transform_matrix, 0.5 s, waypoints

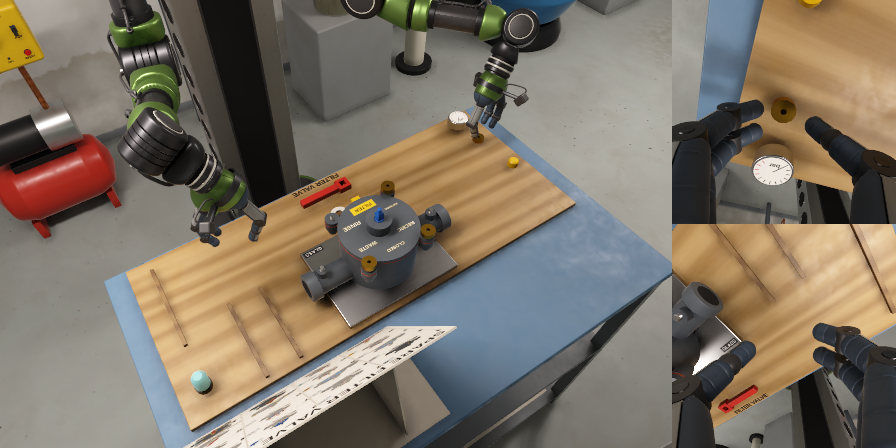R 494 -247 189, 0 0 -100, -53 -85 0, 50, tips 0 -34 146, 12 33 147, -12 33 146. L 426 410 63, 0 0 -100, 25 -97 0, 36, tips 0 27 145, 12 -26 146, -12 -26 146. Base. Camera 1060 -338 903, -54 28 -79, 52 86 -5
right matrix: 0.846 -0.534 0.004 0.494 -0.534 -0.846 -0.004 -0.247 0.005 0.001 -1.000 0.189; gripper: 0.050; thumb: 0.000 -0.034 0.146; index: 0.012 0.033 0.147; middle: -0.012 0.033 0.146
left matrix: 0.968 0.251 0.002 0.426 0.251 -0.968 0.003 0.410 0.003 -0.002 -1.000 0.063; gripper: 0.036; thumb: 0.000 0.027 0.145; index: 0.012 -0.026 0.146; middle: -0.012 -0.026 0.146
base: 0.000 0.000 0.000

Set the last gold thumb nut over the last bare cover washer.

right matrix: 0.846 -0.534 0.004 0.494 -0.534 -0.846 -0.003 -0.247 0.005 0.001 -1.000 0.189
left matrix: 0.968 0.250 0.001 0.424 0.250 -0.968 0.004 0.409 0.002 -0.004 -1.000 0.043; middle: -0.012 -0.025 0.146
